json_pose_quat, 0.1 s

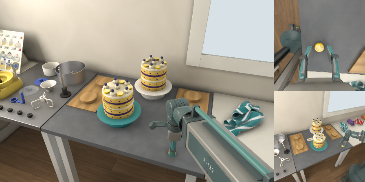R 310 -386 808, 0 0 -100, 16 -99 0, 45. Base. Camera 240 240 1523, 29 -78 -56, -94 -34 -1
{"arm": {"position": [0.310, -0.386, 0.808], "rotation": [0.002, 0.997, 0.080, 0.000], "gripper": 0.045}, "base": [0.000, 0.000, 0.000]}

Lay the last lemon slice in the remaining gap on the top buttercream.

{"arm": {"position": [0.310, -0.386, 0.797]}}
